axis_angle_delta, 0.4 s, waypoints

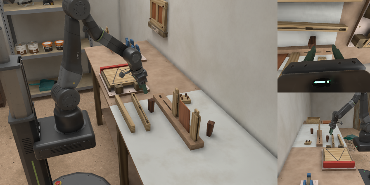R 488 40 130, 29 7 -95, -8 100 5, 56. Base. Camera 41 -1206 864, 28 82 -50, 95 -32 -1

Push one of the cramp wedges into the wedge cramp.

position: 1.2 -5.0 -1.0; rotation: -0.85 -0.52 0.08 3.3
base: 0.0 0.0 0.0
